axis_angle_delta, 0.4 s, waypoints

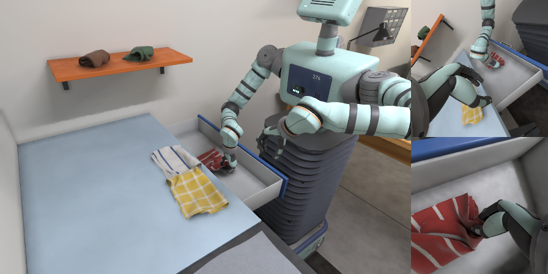R 406 -123 717, 20 -60 -77, -25 73 -63, 0, tips 15 34 103, 18 47 105, 4 44 105. L 446 140 972, 0 0 -100, -1 100 0, 36, tips 13 -15 104, 18 -64 106, 3 -64 105. Base. Camera 975 529 1414, -49 -69 -53, -82 57 3

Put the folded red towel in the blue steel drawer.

right position: 1.1 0.1 -0.4; rotation: -0.43 -0.36 0.83 1.2; thumb: 0.0 1.4 -0.6; index: -0.1 -1.1 -0.5; middle: 0.0 -0.4 -0.2
left position: 0.0 0.0 0.0; gripper: 3.6; thumb: 0.0 0.0 0.0; index: 0.0 0.0 0.0; middle: 0.0 0.0 0.0
base: 0.0 0.0 0.0
